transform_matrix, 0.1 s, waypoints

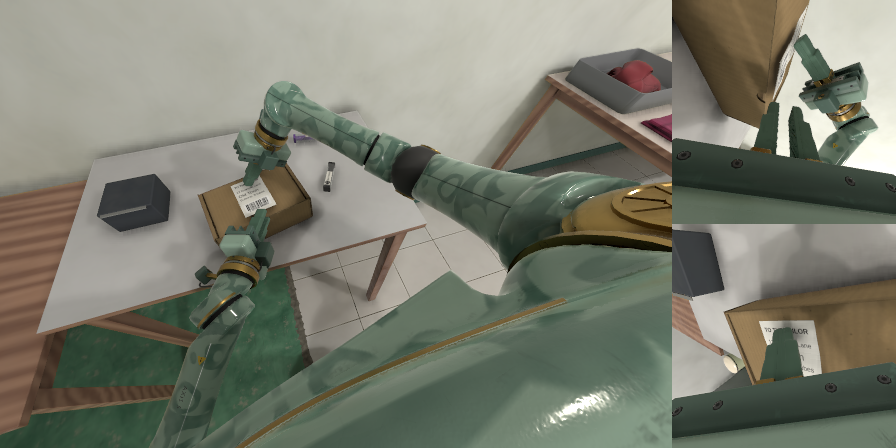R 610 -74 95, 13 57 -81, -2 -82 -58, 0. L 476 -57 107, 79 -59 -18, 21 -2 98, 13. Base. Camera 141 -37 537, 46 -29 -84, -53 -85 0
right matrix: 0.992 -0.015 0.129 0.610 -0.086 -0.817 0.570 -0.074 0.097 -0.576 -0.811 0.095; gripper: 0.000
left matrix: 0.577 0.206 0.790 0.476 0.809 -0.016 -0.587 -0.057 -0.109 0.978 -0.176 0.107; gripper: 0.013
base: 0.000 0.000 0.000

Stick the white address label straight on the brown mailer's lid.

right matrix: 0.992 -0.011 0.127 0.610 -0.081 -0.823 0.562 -0.074 0.098 -0.568 -0.817 0.089
left matrix: 0.581 0.204 0.788 0.466 0.807 -0.015 -0.591 -0.055 -0.109 0.979 -0.173 0.099
base: -0.001 -0.001 0.001
